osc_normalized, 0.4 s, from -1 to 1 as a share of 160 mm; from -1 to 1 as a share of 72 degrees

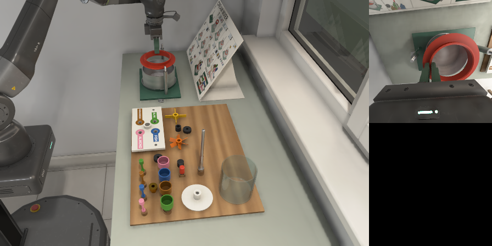R 576 442 135, 0 0 -100, 0 -100 0, 5. Base. Camera 541 -761 773, 10 74 -66, 99 -12 0

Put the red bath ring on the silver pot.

[0.001, -0.004, -0.128, 0.000, 0.000, 0.000, 1.00, 0.000, 0.000, 0.000]
